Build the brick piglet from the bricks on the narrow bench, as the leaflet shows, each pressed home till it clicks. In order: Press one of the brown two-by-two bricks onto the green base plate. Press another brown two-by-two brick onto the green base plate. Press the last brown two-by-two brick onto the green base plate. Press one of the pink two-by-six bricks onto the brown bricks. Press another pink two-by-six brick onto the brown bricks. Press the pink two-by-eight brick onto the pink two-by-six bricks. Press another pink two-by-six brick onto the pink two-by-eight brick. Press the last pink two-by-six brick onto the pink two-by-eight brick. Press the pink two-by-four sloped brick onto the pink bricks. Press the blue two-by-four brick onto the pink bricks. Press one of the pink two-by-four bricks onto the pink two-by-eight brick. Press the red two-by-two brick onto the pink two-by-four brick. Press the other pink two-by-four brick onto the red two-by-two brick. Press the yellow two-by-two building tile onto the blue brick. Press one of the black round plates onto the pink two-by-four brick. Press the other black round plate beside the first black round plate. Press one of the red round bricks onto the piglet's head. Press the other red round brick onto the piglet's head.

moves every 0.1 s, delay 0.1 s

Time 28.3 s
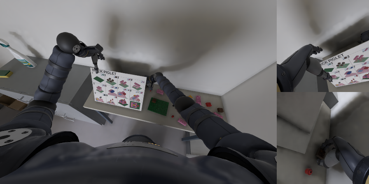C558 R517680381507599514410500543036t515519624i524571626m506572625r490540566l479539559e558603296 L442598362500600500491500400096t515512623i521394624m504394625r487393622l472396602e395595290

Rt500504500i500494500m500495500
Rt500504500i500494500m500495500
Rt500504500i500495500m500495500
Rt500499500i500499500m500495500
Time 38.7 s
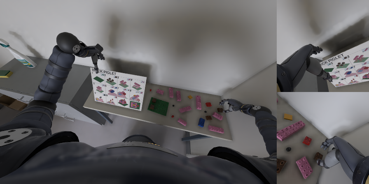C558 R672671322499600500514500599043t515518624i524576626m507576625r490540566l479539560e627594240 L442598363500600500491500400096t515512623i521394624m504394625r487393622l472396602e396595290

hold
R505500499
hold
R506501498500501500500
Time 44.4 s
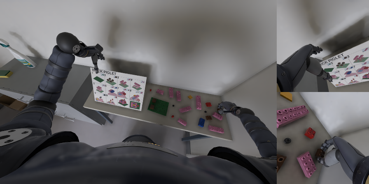C558 R671679320525597495516500599026t515526624i524568625m506568625r490540563l479540557e625596234 L442598362500600500491500400096t515512623i521394624m504394625r487393622l472396602e395595290

R490481501500497500500l500500498
R476482503500494500500i499490498r500500497l500500498
R463486504500491500500
R455489505500488500500r499500497l500501498
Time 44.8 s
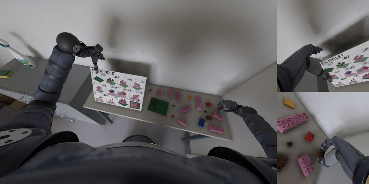C558 R662672321526597498509500600026t515526624i524567626m506567625r491540560l479540554e627593229 L442598362500600500491500400096t515512623i521394624m504394625r487393622l472396602e395595290

R448491507500484500500
R444493507500482500500
R443495507500481501500m500492497r500501498l500501498
R442497507500480501500
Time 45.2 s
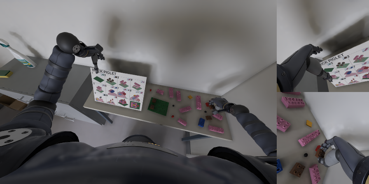C558 R639668324526596504483500599026t515526624i524567626m506567625r490541557l478541552e627591225 L442598362500600500491500400096t515512623i521394624m504394625r487393622l472396602e395595290

R442497508500480501500
R441498507500480500500r500502499
R441499507500480500500
R442499507500480501500
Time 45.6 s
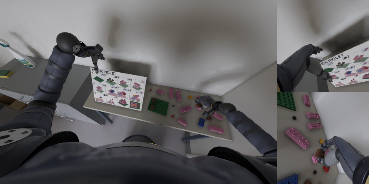C558 R617668327525596511458500591026t515526624i524567626m506567625r490542556l478541551e627592228 L442598362500600500491500400096t515512623i521394624m504394625r487393622l472396602e395595290

R443499507500481501500
R442500508500481501500
R442501508500480501500
R442502507500480500500e486518520
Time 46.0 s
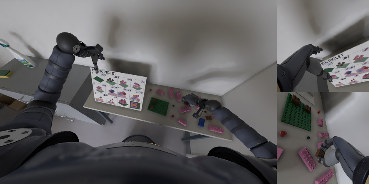C558 R592668330520597517434500575026t515526624i524567626m506567625r490543556l478541551e624597235 L442598362500600500491500400096t515512623i521394624m504394625r487393622l472396602e395595290

R442502507500480500500e483520521
R442503507500481500500
R447503507500482501500
R453504506500483501500
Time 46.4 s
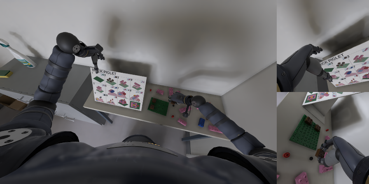C558 R564669334513596523413500550026t515526624i524567626m506567625r490543556l478541551e616605245 L442598362500600500491500400096t515512623i521394624m504394625r487393622l472396602e395595290

R462504505500486500500
R470504504500490500500
R482502502500494501500
hold
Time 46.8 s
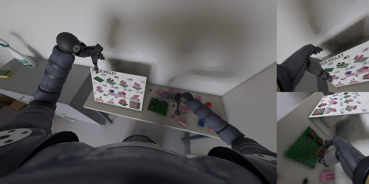C558 R550670336509596525406500535026t515526624i524567626m506567625r490543556l478541551e611609252 L442598362500600500491500400096t515512623i521394624m504394625r487393622l472396602e395595290

R500500500
R501500500500500500500
R500500500
hold
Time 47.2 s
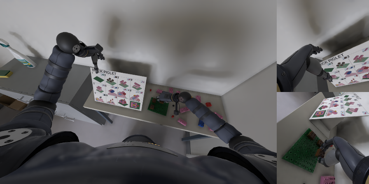C558 R550670336509597525406500535026t515526624i524567626m506567625r490543556l478541551e610609252 L442598362500600500491500400096t515512623i521394624m504394625r487393622l472396602e395595290

hold
hold
R501507499500501500500
R501514498500502500500
R501514499
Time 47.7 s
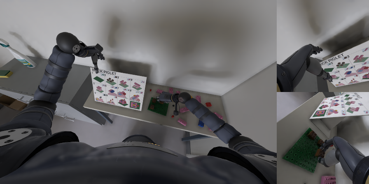C558 R550673335509597524407500536026t515526624i524567626m506567625r490543556l478541551e610610252 L442598362500600500491500400096t515512623i521394624m504394625r487393622l472396602e395595290

R501510500
R500506500
R500504500
R500503500
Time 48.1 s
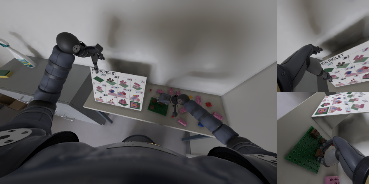C558 R551677335510597524407500536026t515526624i524567626m506567625r490543556l478541551e609611252 L442598362500600500491500400096t515512623i521394624m504394625r487393622l472396602e395595290

R500503500
hold
hold
R500502500t501522494i499488497m500490497
R500503501t503535487i498482494m499484494r500500501
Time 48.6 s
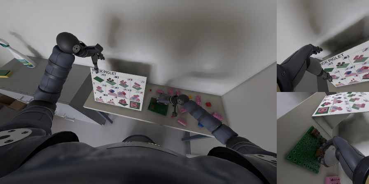C558 R551677336509596524407500536026t515526624i524567626m506567625r490543556l478541551e608611252 L442598362500600500491500400096t515512623i521394624m504394625r487393622l472396602e395595290

R501505501t505542481i497478492m499480491
R501507500t505543480
R501509499i497478492m500480491r500500499
R501509500t506543480
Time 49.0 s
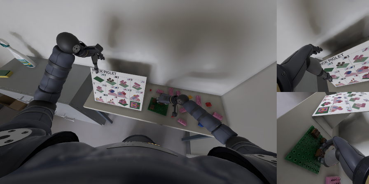C558 R551678336509596525407500536025t514526624i524566625m506567625r490543557l478541551e608611252 L442597363500600500491500400096t515512623i521394624m504394625r487393622l472396602e395595290

R501509499
hold
hold
R500504499t502524493i498489497m498490497
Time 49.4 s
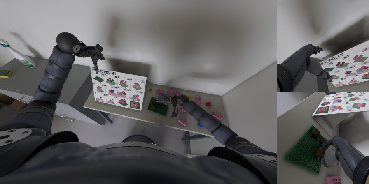C558 R551678336509596525407499537025t514526624i525566625m508566625r490543556l478541551e608611252 L442597363500600500491500400096t515512623i521394624m504394625r487393622l472396602e395595290

R500501499500500500500t500501500i500500501m500499500
R500500500t500499500i500501500m500501500
Rt500498500i500503500m501503500
Rt500497499i500504499m500504499
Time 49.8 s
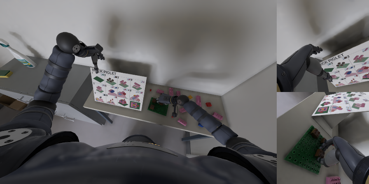C558 R551678336509596525407499537029t514523625i525567626m508569625r490543556l478541551e608611251 L442597362500600500491500400096t515512623i521394624m504394625r487393622l472396602e395595290

Rt500493500i500508500m500507500r500499502l500499501
R500500500t500495500i499508500m499505500r500497503l501497503
R500498500t501498500i499507500r500498506l501498505
R500487500i499502500r500499504
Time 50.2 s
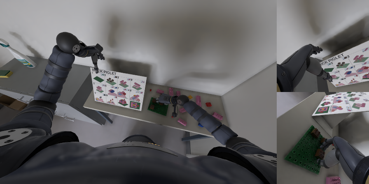C558 R551678336509596525407499537042t514518624i524576625m507575625r490540559l479539554e608611251 L442597362500600500491500400096t515512623i521394624m504394625r487393622l472396602e395595290

R503476499t500499500i500501500m499502500r500500503
R514477495500504500500t500499500r500500502l500500502
R527485490499508500500r500500502
R538491487499511501500r500500502l500500502
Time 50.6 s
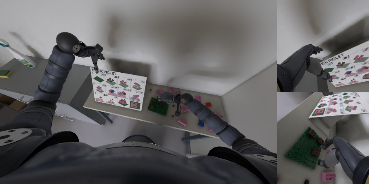C558 R559669333511596524410499544044t515518624i524577625m506576625r490540563l478539557e614607247 L442598362500600500491500400096t515512623i521394624m504394625r487393622l472396602e395595290

R545494485499514502500r500500502
R550497483499518502500r500500502l501500502
R553498482499520501500r500500502e517480466
R555499481498521501500
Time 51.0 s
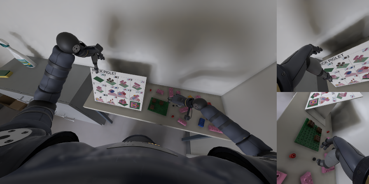C558 R578668326514597520423498563044t515518624i524577625m506576625r490540565l479539559e623598234 L442598362500600500491500400096t515512623i521394624m504394625r487393622l472396602e395595290

R555500481498521501500
R555501481499521501500
R555501482499522501500
R554502482499522501500
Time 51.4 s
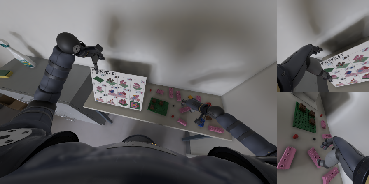C558 R602668318516598513447498585044t515518624i524577625m506576625r490540566l479539560e628588223 L442598362500600500491500400096t515512623i521394624m504394625r487393622l472396602e395595290

R554503481498521501500e503488479
R555504481498521501500e501491481
R554504482499521501500e499493483
R549505484499519501500e497497486
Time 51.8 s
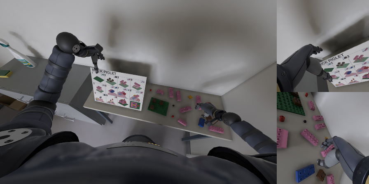C558 R625669310517598506476499597044t515518624i524577625m506576625r490540566l479539560e630583215 L442597362500600500491500400096t515512623i521394624m504394625r487393622l472396602e395595290

R543506485498517501500e496502490
R535506488499514501500
R526504492499511500500
R514503495
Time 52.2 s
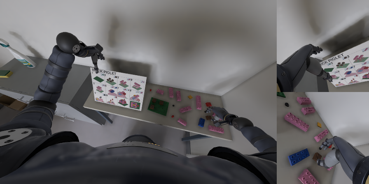C558 R640671304516599500497500600044t515518624i524577625m506576625r490540566l479539560e628584211 L442597362500600500491500400096t515512623i521394624m504394625r487393622l472396602e395595290

hold
R500500500500500500500
hold
hold
R500508500
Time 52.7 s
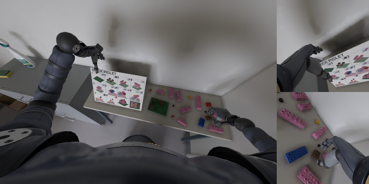C558 R642671304516599500499500600044t515518624i524577625m506576625r490540566l479539560e628584211 L442597362500600500491500400096t515512623i521394624m504394625r487393622l472396602e395595290

R499515500t500502500i500497500m500497500
R499517500t500505500i499498500m500498500
R500515500t500503500i500497500m500497500
R500511500t500504500i500495500m500495500
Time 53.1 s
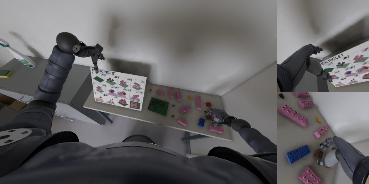C558 R641679304516599500499500600037t515521624i524574625m506574625r490540566l479539560e627588213 L442597362500600500491500400096t515512623i521394624m504394625r487393622l472396602e395595290

R500505500t500504500
Ri500495500m500495500
Rt500504500i500495500m500495500
R500500500t500504500i500495500m500495500
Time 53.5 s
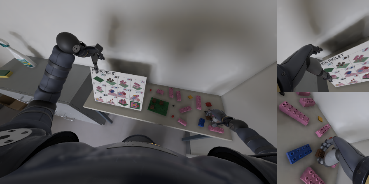C558 R642679304516599500499500600029t515524624i524569625m506569625r490540566l479539560e626589214 L442597362500600500491500400096t515512623i521394624m504394625r487393622l472396602e395595290

Rt500501500i500499500m500499500
Rt500507498i499498499m500498499r500500499l500500499
Rt501514496i499495498m500495497r500500497l500500498
R500499500t502518495i499492498m500493497l501500497
R500492500m500492497r500500497
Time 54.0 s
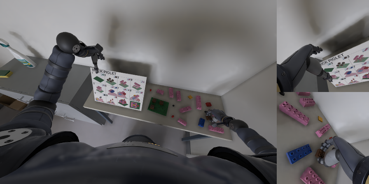C558 R642679304516599500499500600027t515526624i524568625m506568625r490540564l479539558e626589214 L442597362500600500491500400096t515512623i521394624m504394625r487393622l472396602e395595290

R497483501t501516496i499491498r500500497l501500497
R486480503500501500500
R473482505500502500500r500500497l500500498
R461486506500504500500i499492498r500500497l500500498
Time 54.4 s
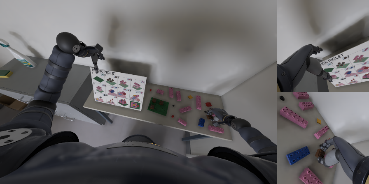C558 R635672305515599500500500600026t515526624i524567625m507568625r491540560l479539555e624589210 L442597362500600500491500400096t515512623i521394624m504394625r487393622l472396602e395595290

R453489508500505500500
R447491510500506500500r499501498l500501498
R443494511500506500500
R442496512500506500500
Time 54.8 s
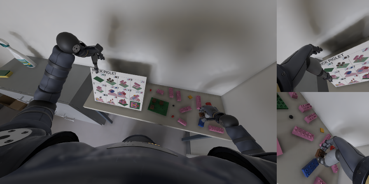C558 R614668309515599499509500600026t515526624i524567625m507568625r490541558l479540552e611604207 L442597362500600500491500400096t515512623i521394624m504394625r487393622l472396602e395595290

R441497511500506500500t502516496r500501499l500501499
R441498511500507500500
R441499511500507500500
R441500511500506500500r500501499l500501499
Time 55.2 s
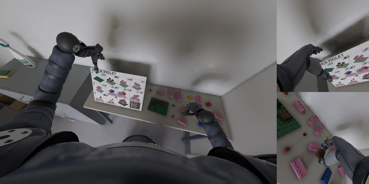C558 R591667313515599497518500598026t515526624i524567625m507568625r490541557l478541552e592619212 L442597362500600500491500400096t515512623i521394624m504394625r487393622l472396602e395595290

R441502511500506500500
R442503511500506500500
R442503511500506500500e467512522
R447504510500506500500e489507527
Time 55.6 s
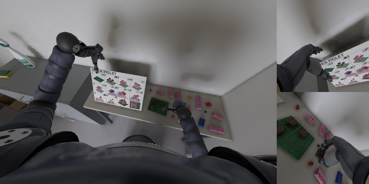C558 R563668319515599496528500596026t515526624i524567625m507568625r490542556l478542551e573627220 L442598362500600500491500400096t515512623i521394624m504394625r487393622l472396602e395595290

R456505508500506500500e499504529
R465505506500504500500e499503525
R473504505500503500500e498502520
R485503502e498501512
